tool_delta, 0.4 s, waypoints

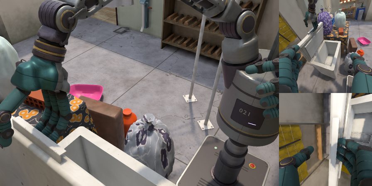R -329 518 443, -33 83 -45, 49 55 67, 95, tips 0 -63 232, 37 60 235, 0 60 234, -37 59 234. L 358 411 546, -88 45 12, 24 22 94, 202, tips 0 120 232, 37 -117 234, 0 -117 234, -37 -117 234. Camera 1010, 0 63 77, 100 0 0

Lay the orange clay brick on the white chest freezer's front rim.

R527556457495506497554t500472500i500529500m500529500r500530501 L500501499500500500500
